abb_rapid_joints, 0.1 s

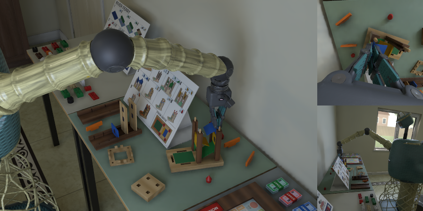R joints 124 30 27 78 -47 -61 -58, 882 -361 189, -1 -2 -100, -98 22 1, 4. Torso joints 610. Base. Camera 216 -1400 1140, 31 75 -58, 92 -39 -2
MoveAbsJ [124.1,30.1,26.8,77.7,-46.8,-61.1,-58.4], vmax, fine, tool0;
g_MoveTo 4.3;
Set_torso [610.2];
Set_base [0.0,0.0,0.0];

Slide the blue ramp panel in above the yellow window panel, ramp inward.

MoveAbsJ [123.8,30.4,27.0,78.0,-47.2,-60.7,-58.1], vmax, fine, tool0;
g_MoveTo 0.0;
